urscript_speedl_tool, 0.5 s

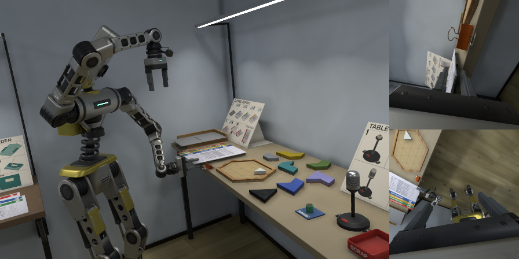R -167 108 1427, 0 100 0, -42 0 -91, 110. L -50 581 1763, 94 0 34, 0 100 1, 28. Base. Camera 599, -2 22 98, 99 11 0

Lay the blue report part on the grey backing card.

speedl(in_tool([0.000, 0.000, 0.000, 0.00, 0.00, 0.00]), a=5) # right
rq_move(0) # right
speedl(in_tool([0.000, -0.001, 0.006, 0.00, 0.00, 0.00]), a=5) # left
rq_move(255) # left
set_base([0.000, 0.000, 0.000])
